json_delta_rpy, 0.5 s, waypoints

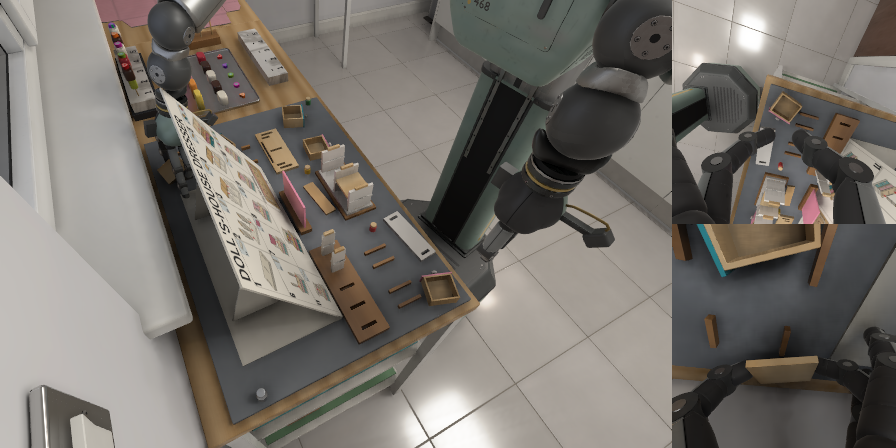R 717 -338 835, 26 2 -96, -6 100 0, 52, tips 0 -36 135, 23 83 143, 0 33 134, -23 84 143. L 445 276 1011, 0 0 -100, 100 2 0, 16, tips 0 17 145, 23 -103 129, 0 -16 147, -23 -103 129. Base. Camera 834 342 1471, -40 -43 -81, -78 63 5

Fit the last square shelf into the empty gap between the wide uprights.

{"right": {"position": {"x": -17.3, "y": -9.4, "z": 17.2}, "rotation": {"roll": 0.7, "pitch": 0.1, "yaw": 4.8}, "grip": 0.29, "thumb": {"thumb_x": 0.0, "thumb_y": 6.6, "thumb_z": -1.7}, "index": {"index_x": 0.0, "index_y": -4.1, "index_z": 2.3}, "middle": {"middle_x": 0.0, "middle_y": -9.4, "middle_z": -2.3}, "ring": {"ring_x": 0.0, "ring_y": 3.9, "ring_z": -2.5}}, "left": {"position": {"x": 0.4, "y": 0.1, "z": -0.2}, "thumb": {"thumb_x": 0.0, "thumb_y": -0.1, "thumb_z": 0.1}, "index": {"index_x": 0.0, "index_y": -0.5, "index_z": 0.3}, "middle": {"middle_x": 0.0, "middle_y": 0.1, "middle_z": 0.0}, "ring": {"ring_x": 0.0, "ring_y": 0.7, "ring_z": 0.3}}, "base": {"forward": -0.1, "left": 0.0, "turn_left": 0.0}}
